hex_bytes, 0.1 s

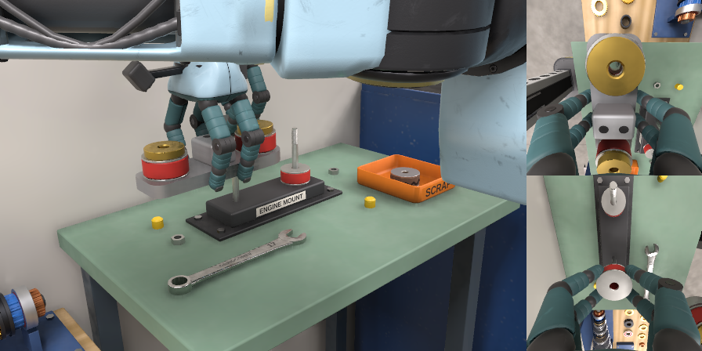R -52 192 750, 0 100 0, 64 0 -77, 26, tips 19 -21 130, 19 21 131, -19 22 131, -19 -22 131. L -63 199 573, 0 100 0, -63 0 77, 46, tips 18 31 130, 19 -32 131, -19 -32 131, -19 31 131. Base. Camera 346, -1 35 94, 100 4 0

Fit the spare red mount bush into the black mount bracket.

8017FF81A800800800E5B800800800800800800800800800800800800800800800800800800B7D800800800800800800800800800800800800800800800
